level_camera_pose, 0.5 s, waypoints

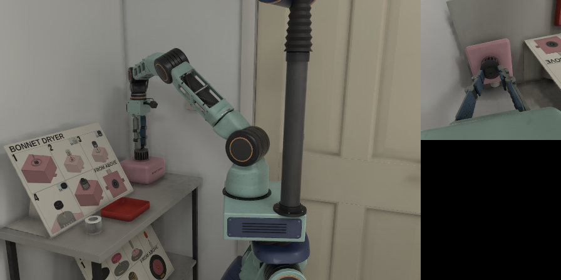R -294 365 1545, 0 100 0, -31 0 -95, 39. Base. Camera 527, 0 22 97, 100 0 0
R426591636500600500469500405039 B500500500

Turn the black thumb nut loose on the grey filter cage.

R426591636500600500480500402019
